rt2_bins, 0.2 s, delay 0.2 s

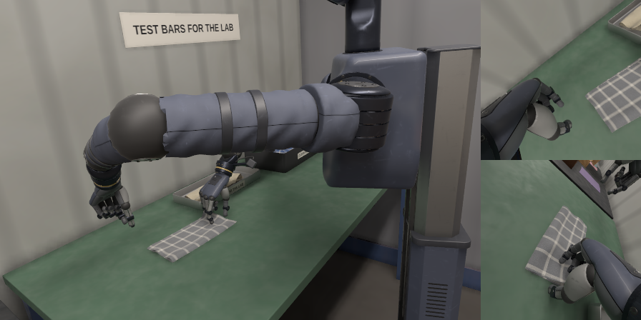R 477 -126 15, 0 2 -100, 43 90 2, 29, tips 15 16 125, 15 77 125, 7 43 74, -10 40 66, -21 39 60. L 618 138 134, -24 -6 -97, -85 50 18, 16, tips 15 -25 124, 15 -69 125, 6 -43 74, -10 -40 66, -22 -39 59. Base. Camera 82 809 530, 29 -90 -31, -96 -28 -9

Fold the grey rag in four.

0 128 128 127 128 128 128 221 128 133 128 128 124 128 128 128 128 128 128 128 128 128 128 128 128 128 128 128 128 213 128 128 128 128 128 128 128 128 128 128 128 128 128 128 128 128 128 128
